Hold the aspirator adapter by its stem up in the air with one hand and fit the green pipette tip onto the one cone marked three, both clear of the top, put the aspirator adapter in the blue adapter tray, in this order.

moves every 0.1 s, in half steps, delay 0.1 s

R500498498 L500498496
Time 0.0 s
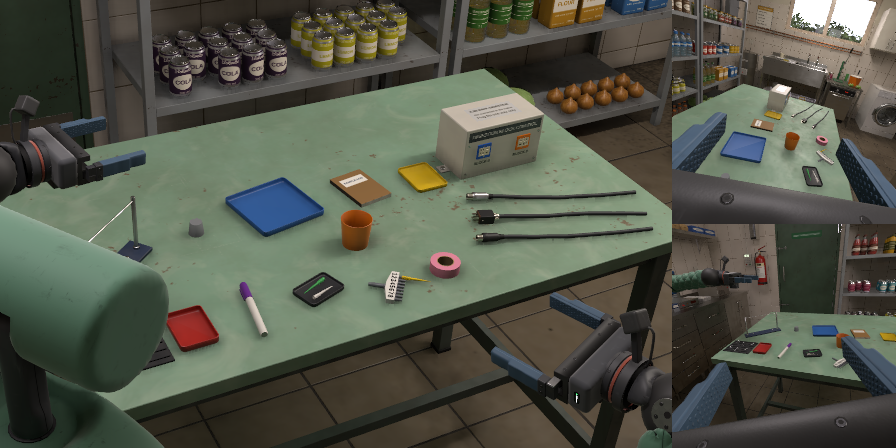C535 R573716496429507570568482571110e593818392 L433710588577507563563501423110e271719514

Re510490483
Re524474454
Re534460435
R501498494e536454431
Re534450431
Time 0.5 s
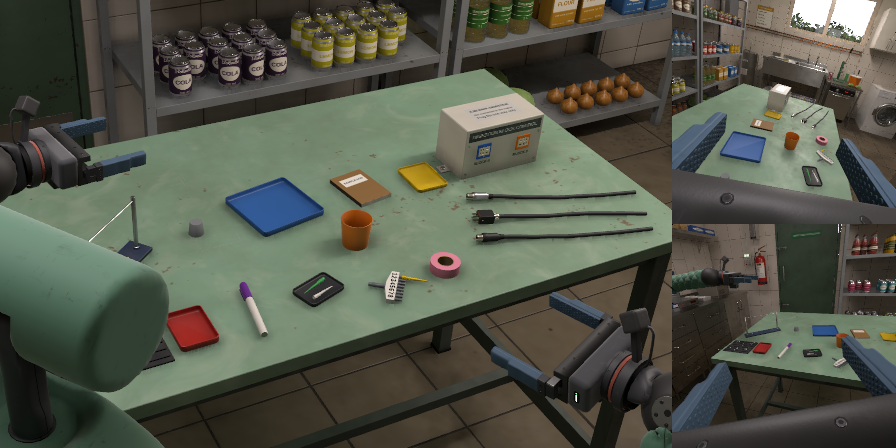C535 R573716496429507570568482571110e597813384 L433710587577507563563501423110e271719514

Re532448436
Re531444438
R500498498e531442440
Re529440444
Re527438448 L498496498
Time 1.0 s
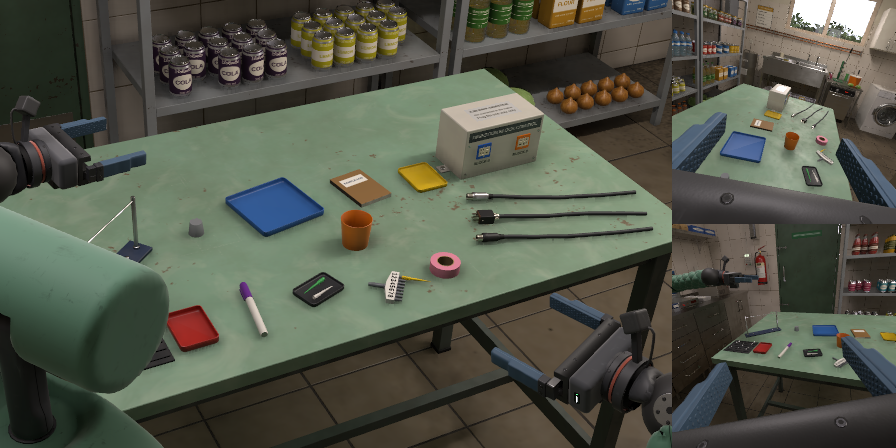C535 R573717496429507570568482571110e605799366 L433710587577507563563501423110e272719514

Re524438450
Re524436454 L498498498
Re522436458
Re517448469
hold
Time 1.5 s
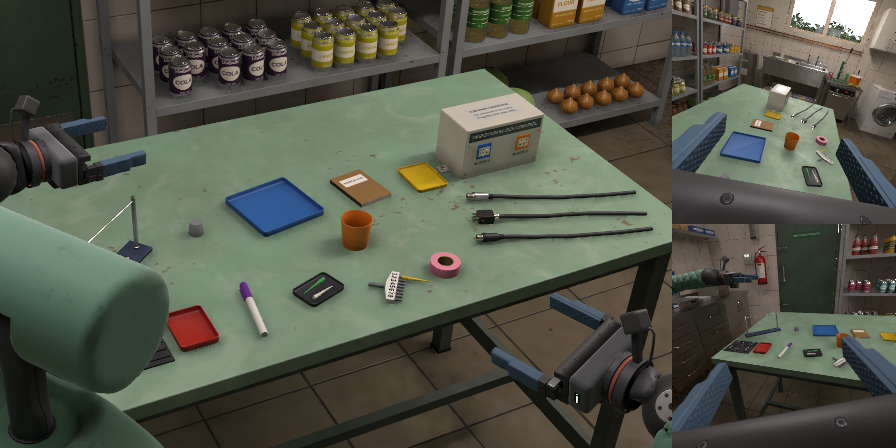C535 R573716495429507570568482571110e611783353 L433710587577507563563501423110e272719514

hold
hold
R494498503496498504460 L512500503501506494460
R485498509491496509460 L525502510501512488460
R478500518485494517460 L542508520502520482460
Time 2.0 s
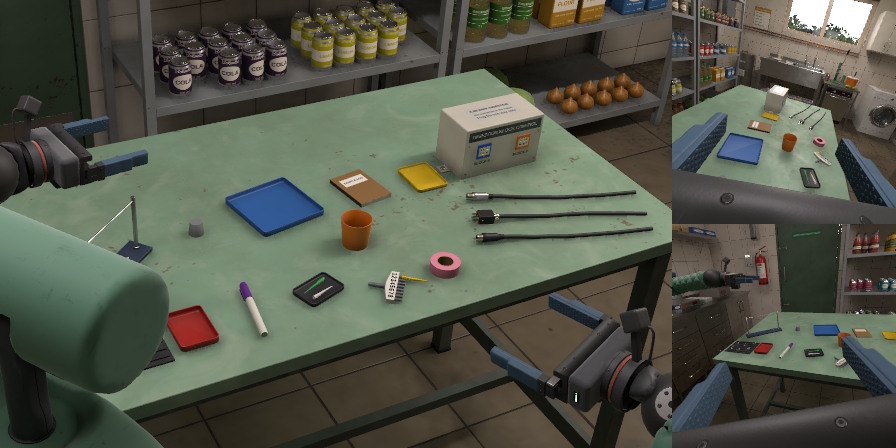C535 R573717496428507569568485572104e612780351 L435710588579505561561499421098e272720515

R472500524480494520460 L554508525502526478460
R468500525480492520460 L562512527502530476460
R468500525480492522460e526460524 L564512526504532476466
R468500525478494522500e524464526 L570514526506534478500
R468500523476494520500e524468530 L576516529506534482500
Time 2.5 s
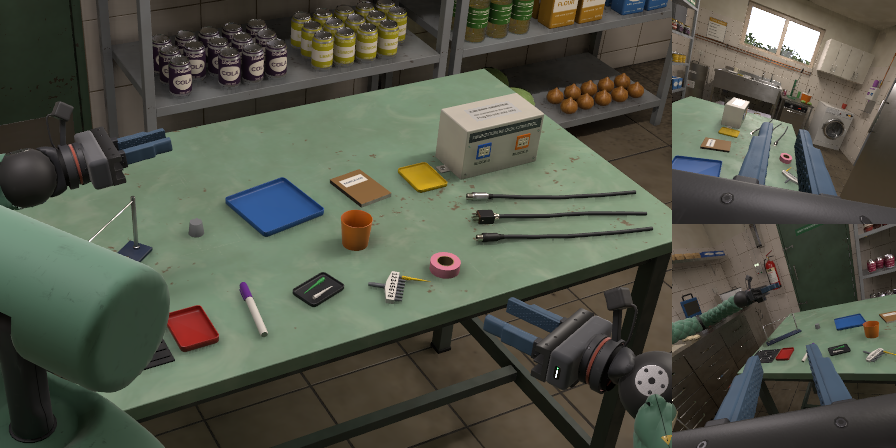C535 R565717503423505563563510577034e618771355 L451714595591487539538491408024e283741528

R472500522481496516500e517478532 L568516526505528490500
R474502520483498515500 L562518521506526497500e559496561
R474500518485500513500 L557518517506524499500e554494555
R472504522481500510500 L563526517506524504500e563492560
R469504529479500512500 L572530522507526509500e575486567
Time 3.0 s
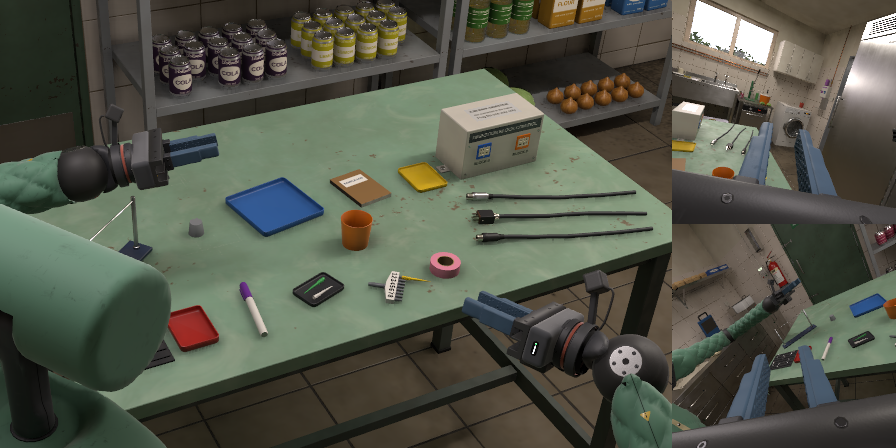C535 R558718510420505560558532574030e622765361 L469720602597480514514494401024e298746544

R467506535477502512500 L578534523509526515500e582478569
R462510541475504512500 L582542521510526523500e583470567
R456510542473506510500 L583546517510522529500e583450565
R456512544471508508500 L575546512509518531500
R454514546470512503500 L572546508509516535500
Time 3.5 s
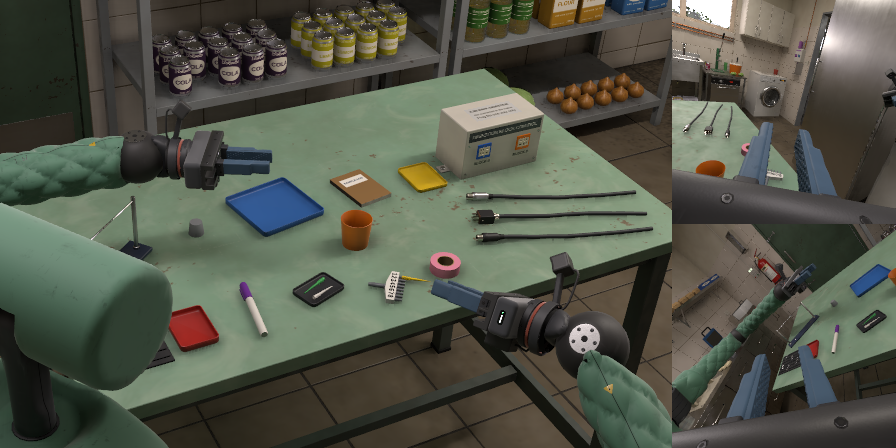C535 R548722521421511561556554563030e627760373 L490731608600498491491502400024e317739561

R456514548472514502500 L564548505507512537500
R456516550474516500500 L560548503507510539500
R458520551474518496500 L558550499505508539500
R458522551474520494500 L559554495505506539500e593412536
R460522549477520492500 L557558491505502539500e596412530
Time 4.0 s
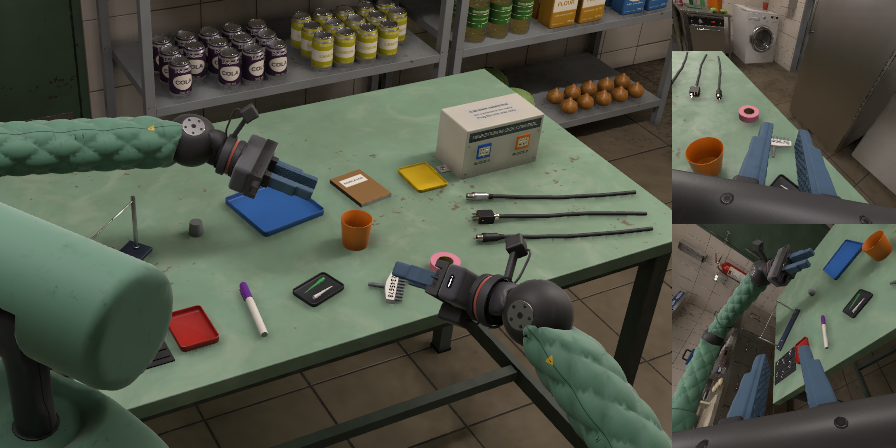C535 R537727534430527566563568539030e630752390 L508745609593531481480502402024e337719572

R462520547479522490500 L558562485505498539500
R462522547479522488500 L562572479505494537500
R464522547479522486500 L560580477506492529500
R464524547481522484500 L560588479504494518500
R468520541483522487500 L549584486501496508500
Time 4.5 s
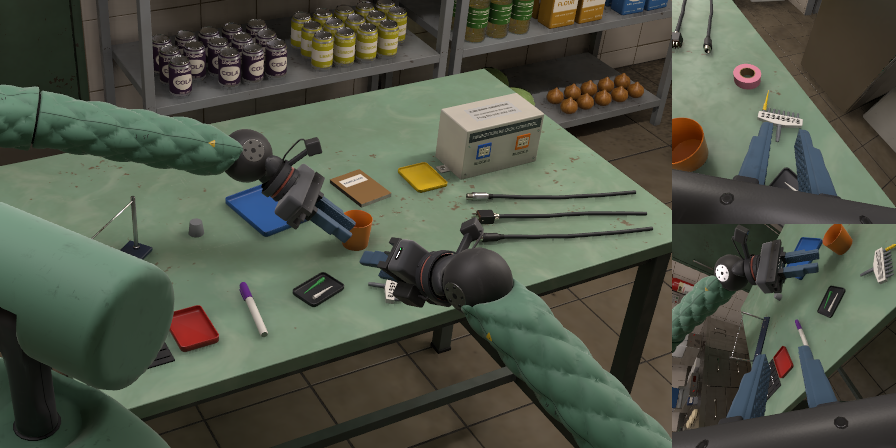C535 R528734547447546571574566513030e630749412 L524765605581557485482500402024e360698578

R475516532487518489500 L535568491
R482508521493512491500 L521540492
R489502507 L508516495
hold
L498496498
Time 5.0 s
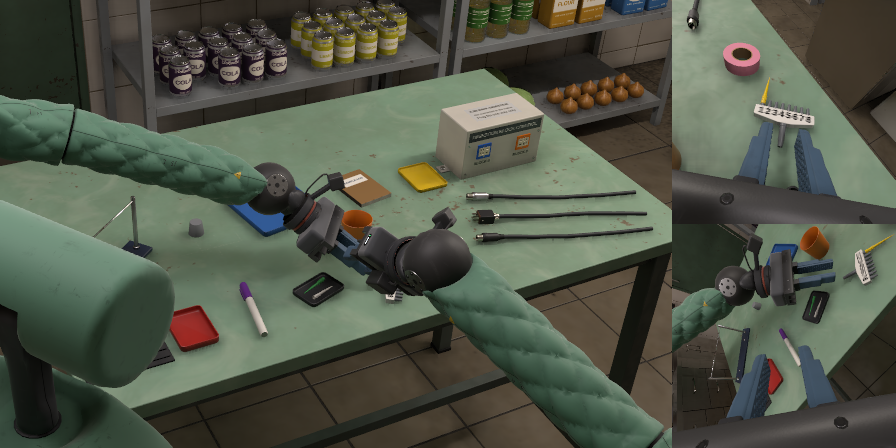C535 R524737554458555572579561499030e627748427 L531778604580559486483500401024e371702580

hold
R498498500498500500500
hold
L496494498
hold
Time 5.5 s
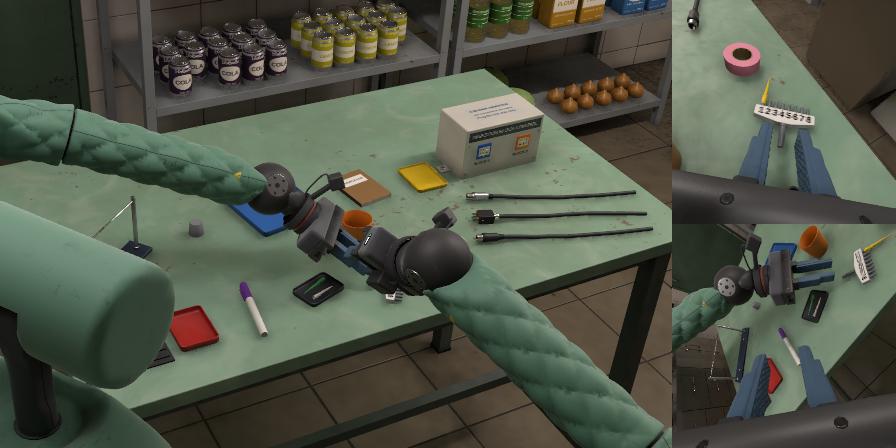C535 R524737554458556572579561499030e627748427 L531778604580559486483500401024e371702580

hold
hold
hold
L512510497e526512504
L525522492e543520508
L531530491500498500500e543528508
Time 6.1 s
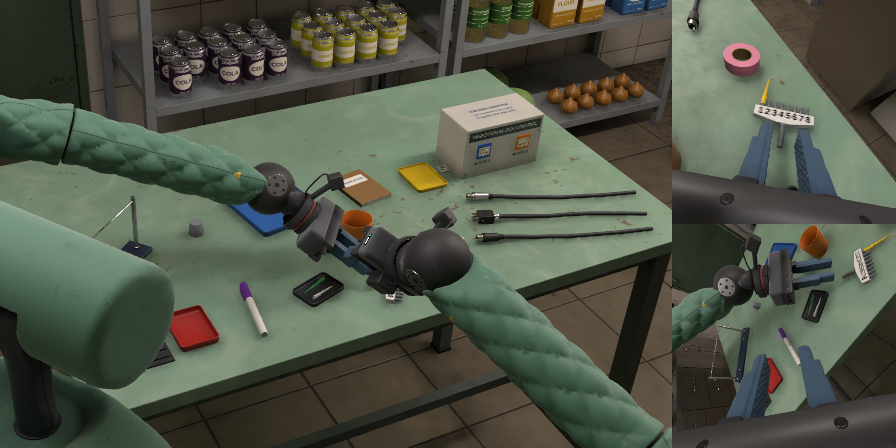C535 R524737554458556572579561499030e627748427 L532778604580559486483500401024e372702580

L525532492
L514526495
L506514497
L498504500
hold
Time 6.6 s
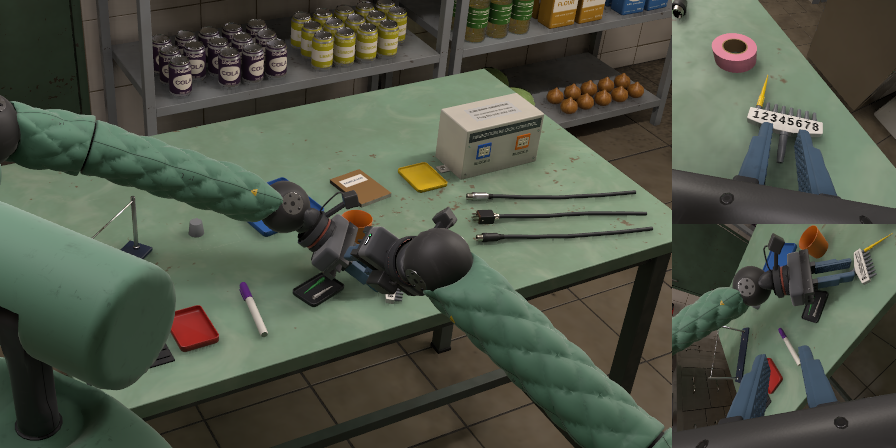C535 R524737554458556572579561499030e627748428 L538786602580559487484500401024e379705582

hold
hold
L498498498500500500476
hold
hold
hold
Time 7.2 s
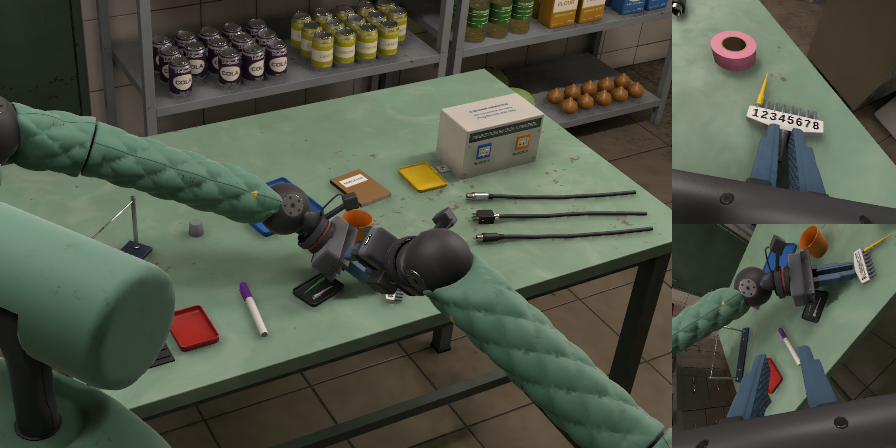C535 R524737554458556572579561499030e627748427 L538786602580559487484500401007e379706582

L498496500
hold
R494500505498502498480 L498488500
R487508515497508494500 L496476498
R477516530493516487500 L488452501502502498500
R470524542488524481500 L477426506502504498500
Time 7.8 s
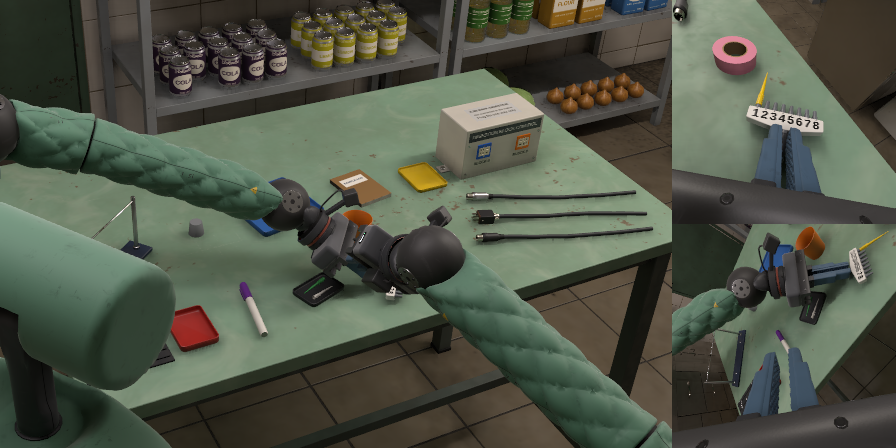C535 R523739556462558572581559495010e626748431 L537784602580559487484500401006e378705581

R465528551486528477500 L463418515506512499500
R465532551488530475500e452486616 L448434524510522497500
R467534551488530473500 L437454533513530493500
R470530550490528473500 L435464535513532493500e460562501
R470532550492528473500 L437468535513532493500e472550500
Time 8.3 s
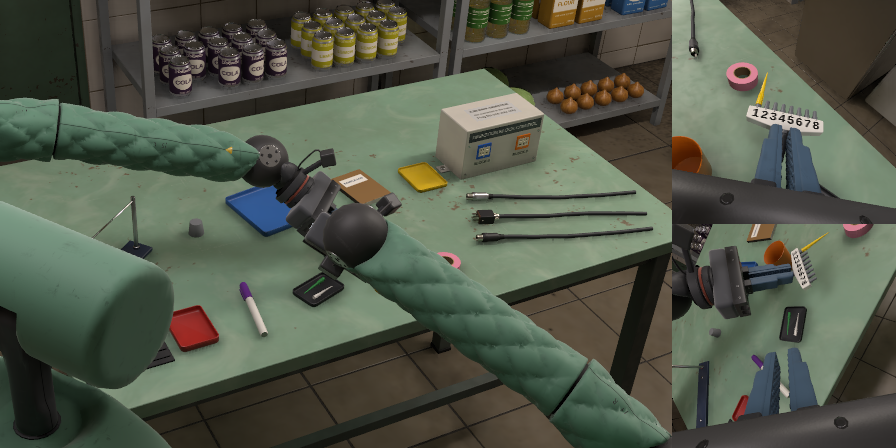C535 R515747569494570571586539468010e616745457 L526768608579558478467509406006e366705580

R470532548494528471500 L437466535513532493500e476542498
R472530546495526469500 L437470533513530493500e484534499
R472528546497526470500 L437468533515530493500
R472530546499524470500e433466585 L445472529512528495500
R474534546501524468500e431436582 L458478520508522497500
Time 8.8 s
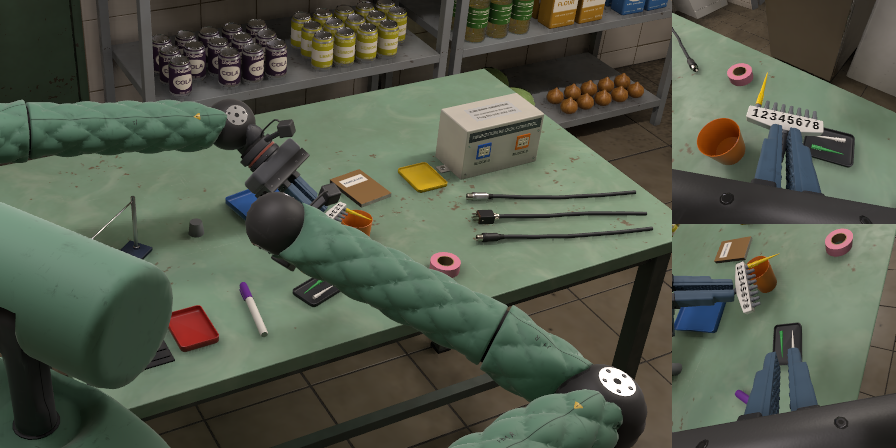C535 R507756583529571565583515447010e600741483 L508760618574556464444522420006e356713579

R486546547501520470500e436414573 L475484512506514499500
R502570546500514480500e456424548 L490492505504506498500
R519576540501508490500e476470524
R522564526e489512509
R515542513e492526505
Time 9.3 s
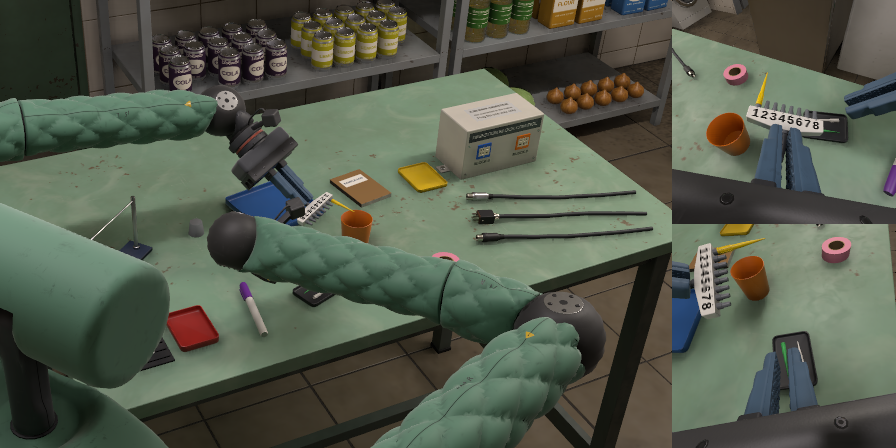C535 R506772595550563560577500436010e587724498 L503758621572557459438526426006e355714578

R506516504e494520503
hold
L498498496
hold
hold
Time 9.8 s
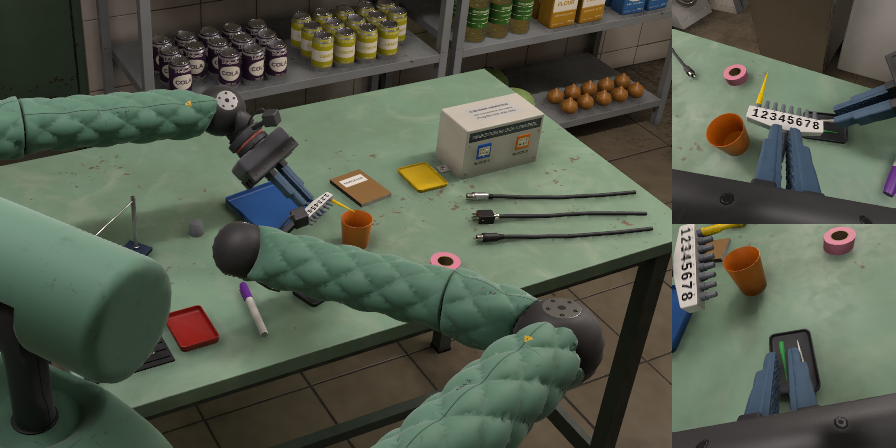C535 R507776596550563560577500436010e586726498 L503758621572557459438526426006e355713578

hold
R502494496 L504496494
R503492494 L504494494
hold
hold
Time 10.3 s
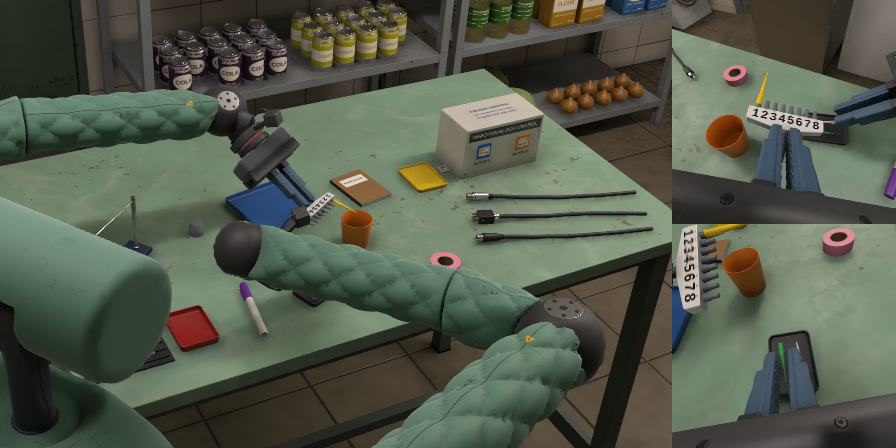C535 R508776596550563560577500436010e587726498 L504758621572557459438526426006e355713578

R500498498
hold
R506506504
R513516515 L502496496
R518526522
R518528526500500500500
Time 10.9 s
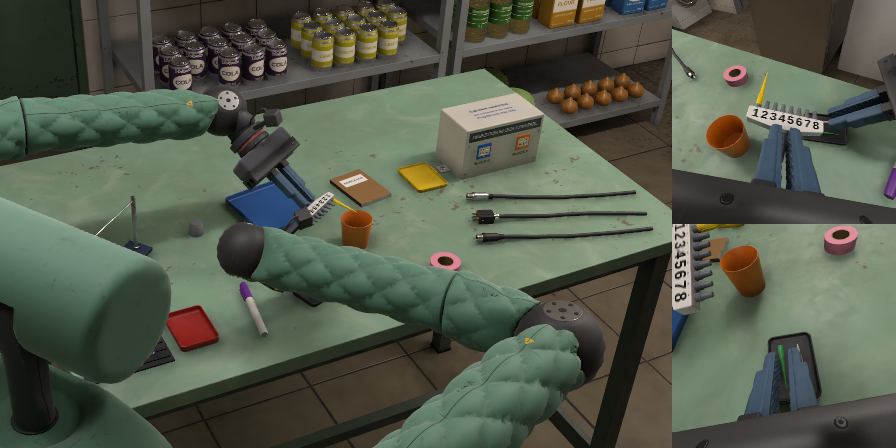C535 R509778598550563560577500436010e587727498 L504758621572557459438526426006e355713578

R514522519
R509514513
R506506504
R502500500
hold
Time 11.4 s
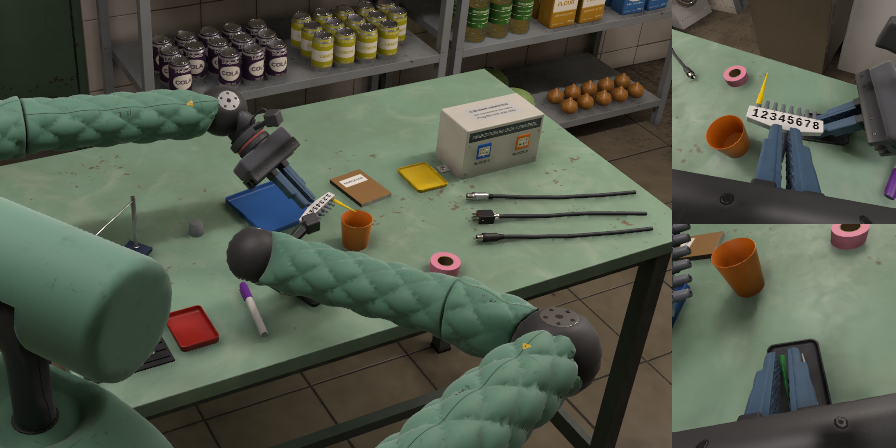C535 R512784603550563560577500436010e586730498 L504758621572557459438526426006e355713578

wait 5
R498498498
hold
hold
hold
R502496496500502500500
R504498496500506500500
R502500496500506500500
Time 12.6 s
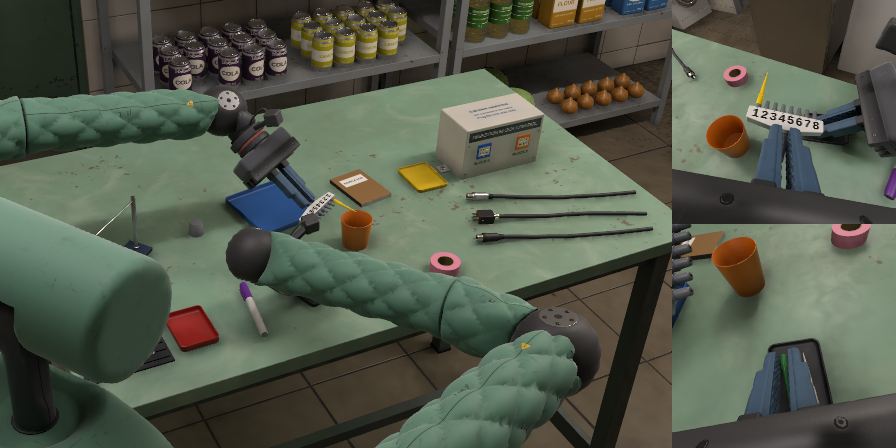C535 R512784603550563559576500435010e586730498 L504758621572557459438526426006e355713578

R500502498
R500502498
R502502496
R503502494
R502502496
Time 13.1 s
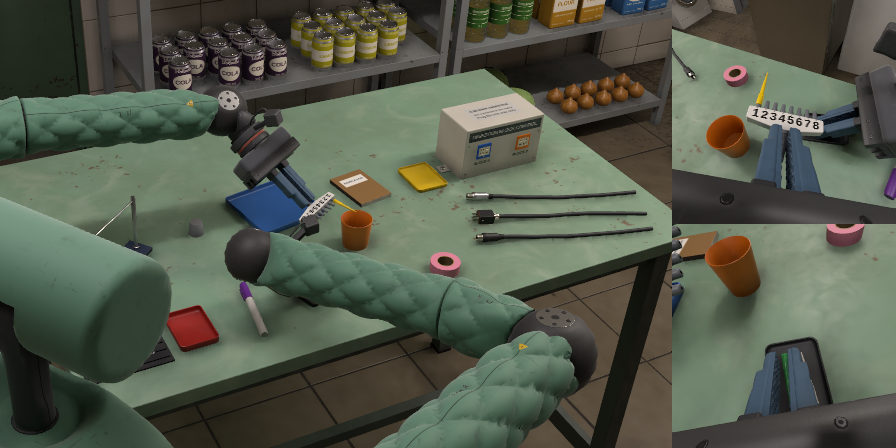C535 R512785603552563558575500433010e585731498 L504758621572557459438526426006e356713578

R500502498
R500496498
hold
hold
hold
hold
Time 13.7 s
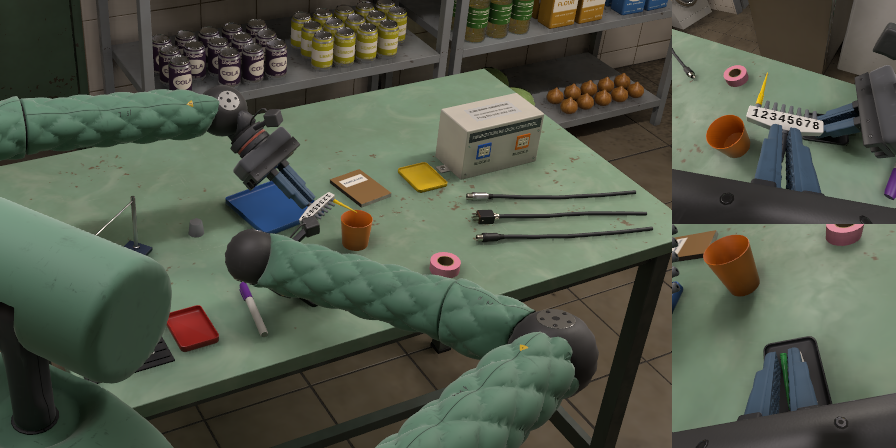C535 R512785603552563558575500433010e585731498 L504758621572557459438526426006e356713578

L500496496
R500498498500500500497
hold
hold
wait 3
R500496496500500500497
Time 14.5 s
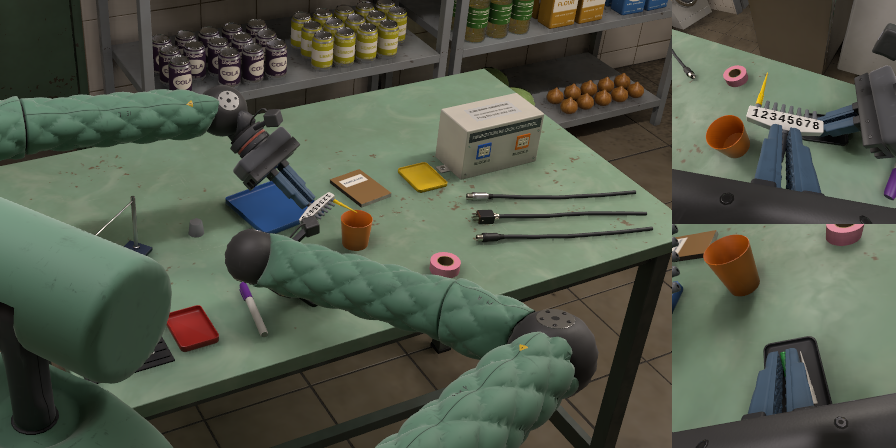C535 R512785603552563558575500433006e585731498 L504758620572557459438526426006e355713578

hold
R500492496
R500478496
R499456494500498500500
R497426492500494498500
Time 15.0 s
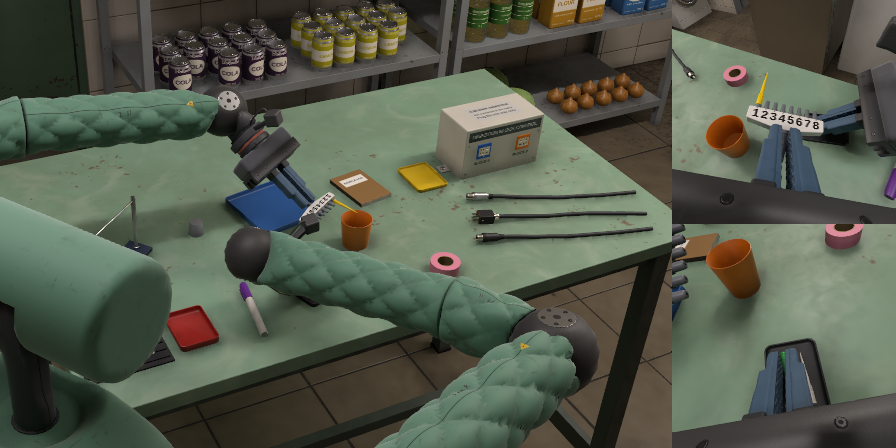C535 R512783602552563558575500434005e586731498 L504758621572557459438526426006e355713578

R499416492501486494500
R506440495499476488500
R514466499499468486500e526464478
R514480501499464486500e528474474
R514480503501464486500e531480471
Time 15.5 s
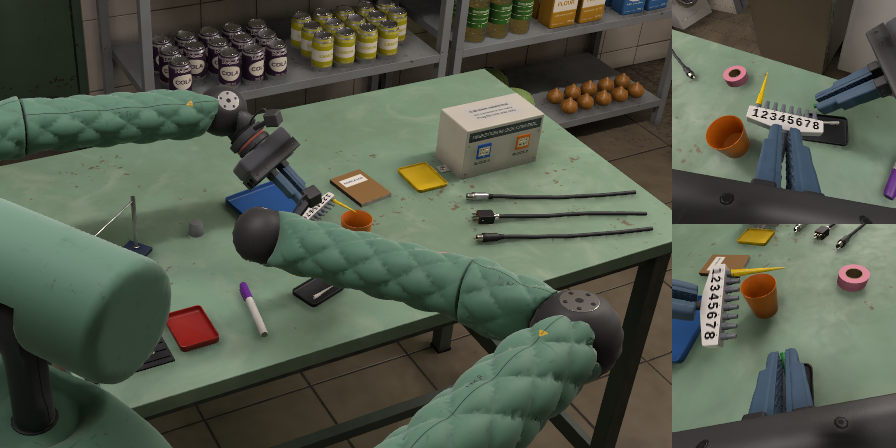C535 R513768602545559567586492449005e590720494 L504758620572557459438526426006e355713578

R512482501499464486500
R512484499499466484500
R510482499499466486500
R512482501499464486500
R512480501499464486500e527482468
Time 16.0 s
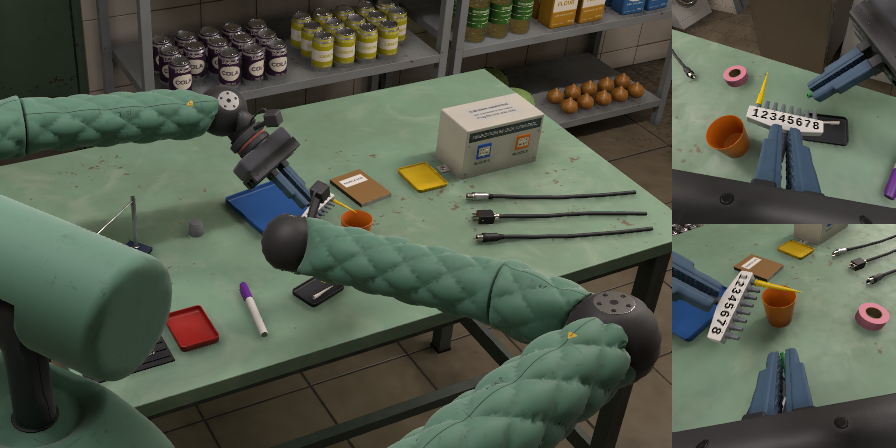C535 R516764603529555578595479479005e599713486 L504758621572557459438526426006e355713578

R512482499501464486500e525482468
R512482499501464484500e523478468
R510484497499464486500
R510482499499466486500
R512482499499464486500
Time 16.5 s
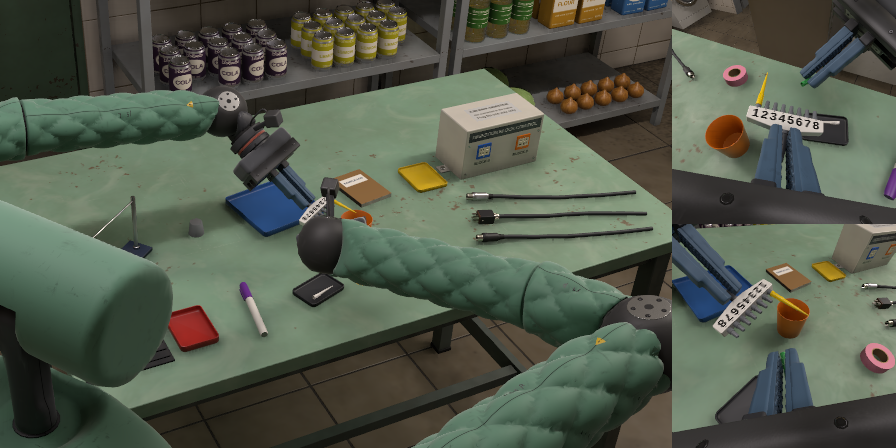C535 R519761603510552585594466509005e606707476 L504758620572557459438526426006e355714578

R512482497499464486500e514474475
R512482497499464486500e512464475
R512484497499466484500
R512486495499464484500
R510484495499464486500
